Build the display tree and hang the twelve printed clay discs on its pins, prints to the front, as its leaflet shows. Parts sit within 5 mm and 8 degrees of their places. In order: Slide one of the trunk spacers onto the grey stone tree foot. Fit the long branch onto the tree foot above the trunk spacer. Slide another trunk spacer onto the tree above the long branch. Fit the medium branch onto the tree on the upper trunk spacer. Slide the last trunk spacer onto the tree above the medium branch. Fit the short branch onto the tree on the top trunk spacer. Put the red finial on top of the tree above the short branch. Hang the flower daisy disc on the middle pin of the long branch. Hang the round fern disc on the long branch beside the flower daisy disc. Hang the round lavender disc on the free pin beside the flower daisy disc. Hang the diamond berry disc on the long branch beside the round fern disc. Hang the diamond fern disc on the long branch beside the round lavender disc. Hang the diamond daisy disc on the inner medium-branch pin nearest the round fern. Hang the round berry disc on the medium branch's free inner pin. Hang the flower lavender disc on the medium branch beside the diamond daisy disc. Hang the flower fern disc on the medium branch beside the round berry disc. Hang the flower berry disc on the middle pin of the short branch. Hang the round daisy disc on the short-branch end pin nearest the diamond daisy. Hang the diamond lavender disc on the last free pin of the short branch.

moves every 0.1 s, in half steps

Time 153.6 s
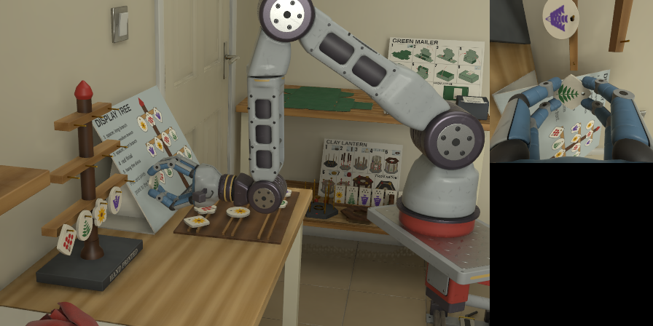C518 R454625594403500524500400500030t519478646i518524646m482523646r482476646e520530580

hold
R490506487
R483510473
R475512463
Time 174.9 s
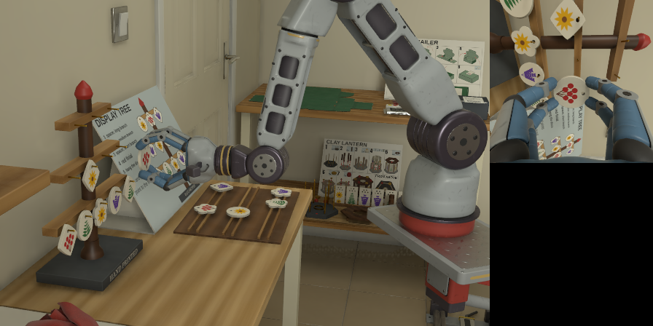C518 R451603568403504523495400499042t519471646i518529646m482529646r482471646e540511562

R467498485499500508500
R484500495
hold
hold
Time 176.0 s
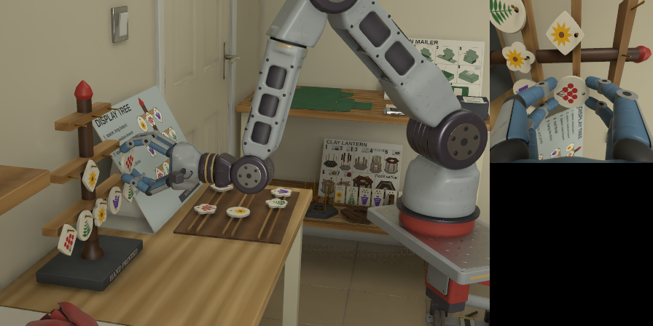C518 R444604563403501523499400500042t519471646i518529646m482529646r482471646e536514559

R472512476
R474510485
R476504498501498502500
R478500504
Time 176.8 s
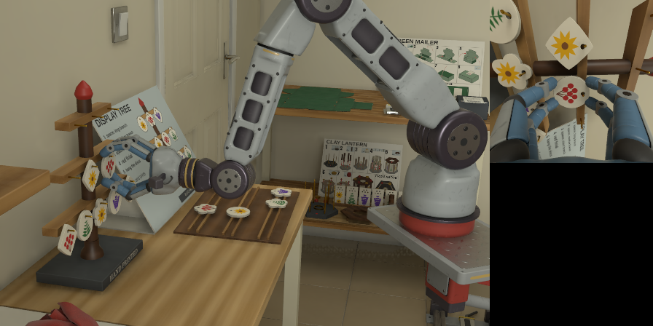C518 R435606562403500522500400499042t519471646i518529646m482529646r482471646e532519559

R496502501
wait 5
Rt500504499i501494499m501494499r501506499
Rt500499500i500499500m500499500r500501500
Ri500501500m500501500r500499500
hold
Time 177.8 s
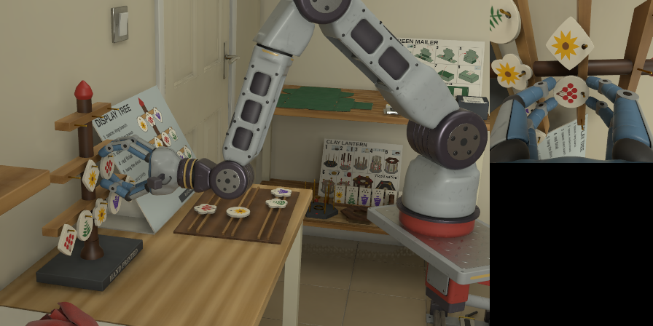C518 R435606562403500522500400500045t519470646i518531646m482531646r482469646e532519559

Rt500499500i500501500m500501500r500499500
Ri500501500m500501500
Rt500495500i500505500m500505500r500495500
Rt500494500i500505500m500505500r500494500
Rr500496500
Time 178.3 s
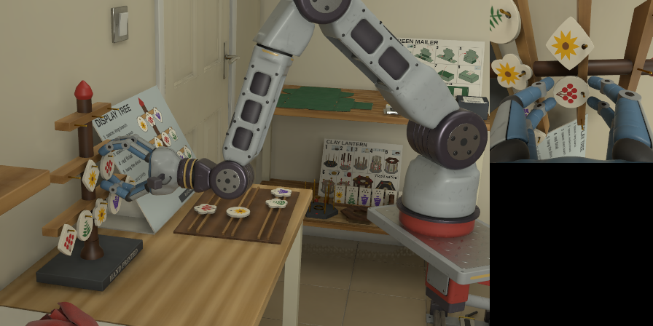C518 R435606562403500522500400500053t519465646i518534646m482535646r482465646e532519559

Rt500498500
R510500497t500501500m500500501r500501500
R530500493m500499500
R553502501502500493500m500499500
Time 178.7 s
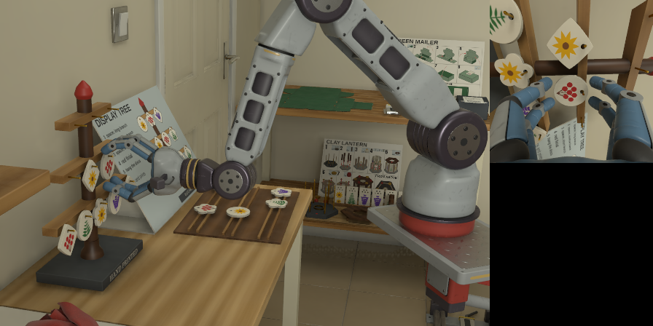C518 R437606561403500522500400500056t519464646i518536646m482536647r482464646e533518558

R572506516503498483500
R580510538504498475500
R580516555505498466500
R574518567504498462500
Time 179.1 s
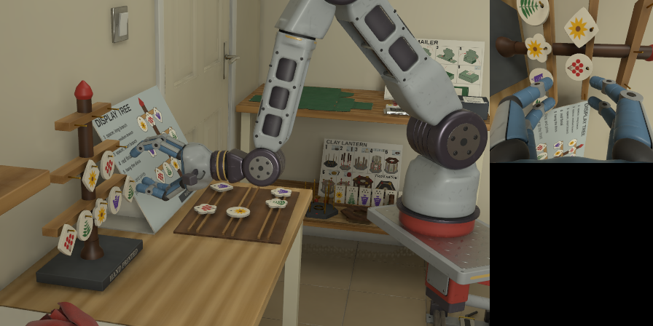C518 R453609567403515521484401497055t519464646i518536646m482535647r482464646e542509563

R571518576502500459500
R568522579501500457500
R571522582501502457500
R570522585500502460500
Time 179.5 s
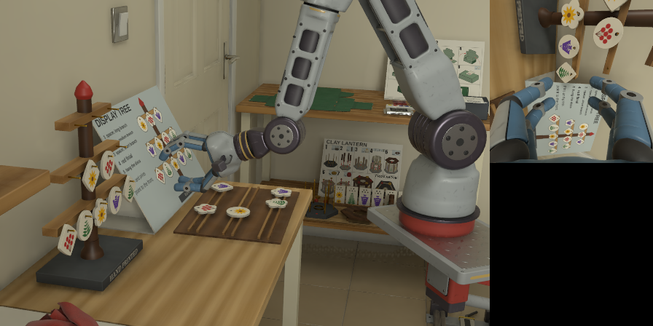C518 R467614583411541521457410496055t519464646i518536646m482535647r482464646e555498575

R570522588499504461500
R569526590499504461500
R568524589499504461500
R568524589496504461500
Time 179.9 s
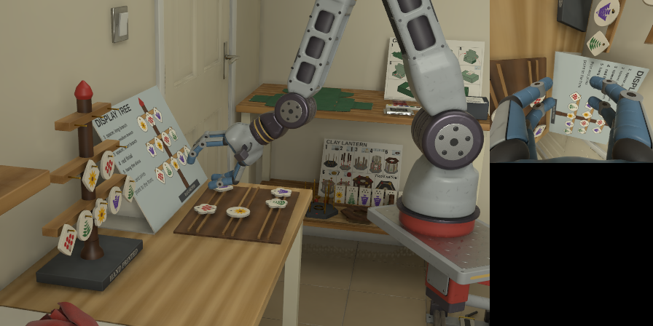C518 R482619601426563522435424497055t519464646i518536646m482535647r482464646e566492585

R568524589494506462500
R568524592494508462500
R569524590494506462500
R569524590493506463500
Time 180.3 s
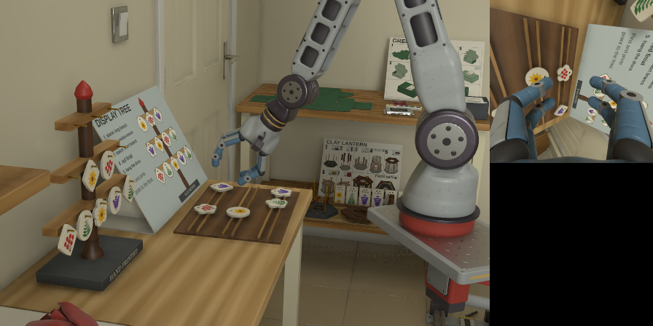C518 R497624619446581521417444503055t519464646i518536646m482535647r482464646e574490592

R569528590491506462500
R568528592489506461500
R569530593487504462500
R570534595485504463500
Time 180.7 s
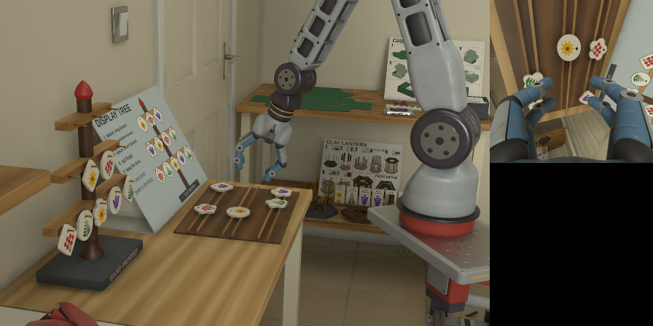C518 R511630636469594516406468509055t519464646i518536646m482535647r482464646e575491601

R567536590484504462500
R562542584485504463500
R555548578485506469500
R544550562488508477500
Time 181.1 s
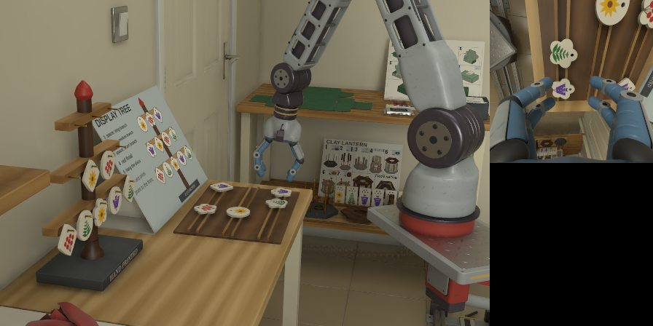C518 R525638653493600505401492514055t519464646i518536646m482535647r482464646e569497615

R527546540491506484500
R514534519496504491500
R505518506498502497500
hold
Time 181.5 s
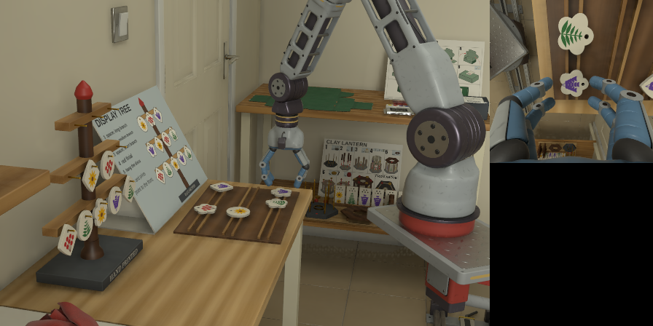C518 R529645658500600500402500517055t519464646i518536646m482535647r482464646e565502623

hold
hold
R498500501
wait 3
R500514500i500499500m500499500r500501500
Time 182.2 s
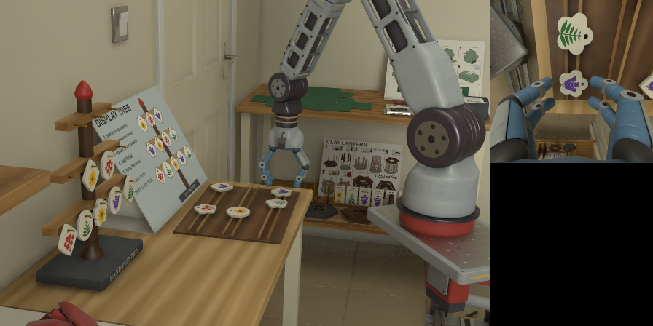C518 R529645658500600500402500517055t519464646i518536646m482535647r482464646e565502623

R499528498t500504500i500494499m500493499r500506499
R497538500t500501500i500499500m500499500r500501500
R497534500t500504500i500497500m500497500r500503500
R500522500t500506501i500495501m500496501r500505501
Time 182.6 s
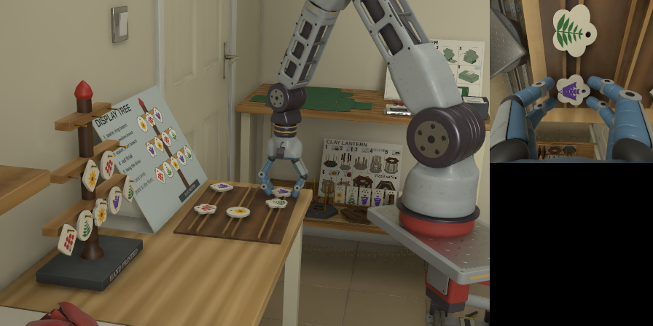C518 R528652658500600500402500517049t519468646i518533646m482532646r482468646e561506626

Rt500509500i500491500m500495500r500509500
R500500500t500505500i500496500m500495500r500505500
Rt500505500i500495500m500495500r500505500
R500500500499500498500t500502500i500498500m500498500r500502500
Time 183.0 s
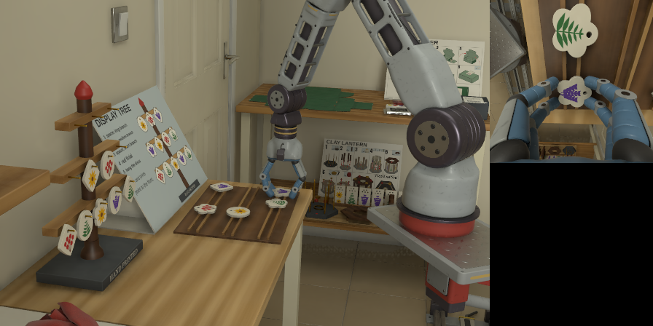C518 R528652658500600500402500517037t519474647i518527647m482528647r482473647e561506627

Rt500505498i500493498m500493498r500507498
Rt500508497i500487496m500488496r500512496
Rt500510497i500486496m500486496r500514496
hold
R499490498501500502500
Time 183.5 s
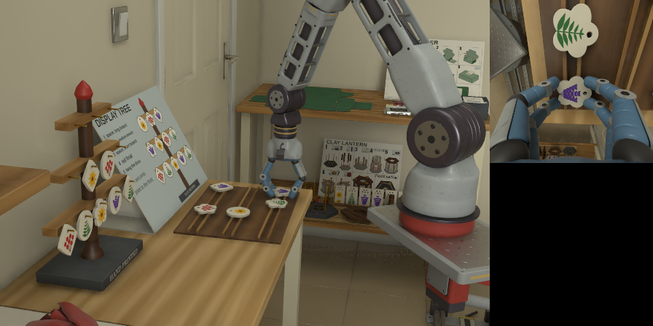C518 R528652658501600499402501517035t519475646i518526646m482526646r482475646e561506627

R498472497
R491452484505498506500
R475440463510494513500
R461438437513492520500
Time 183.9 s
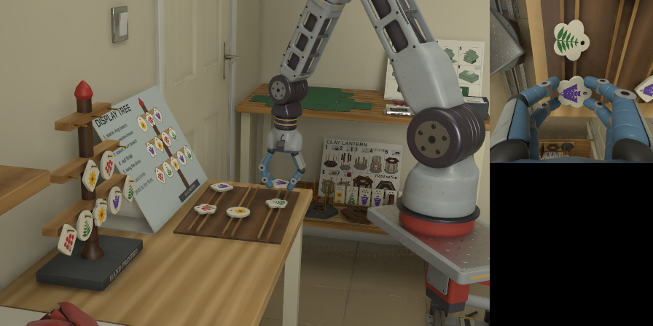C518 R526644655496600503401496516035t519475646i518526646m482526646r482475646e565500620

R450444422515494527500
R445450416515498531500
R441454414513498535500
R440458412512496536500
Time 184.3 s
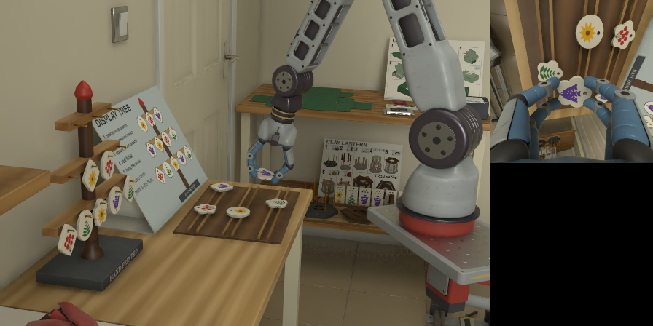C518 R515633639476596513404474511035t519475646i518526646m482527646r482475646e572493604

R440462412512496533500
R436464410511496532500
R434464407509496533500
R433464406508494534500
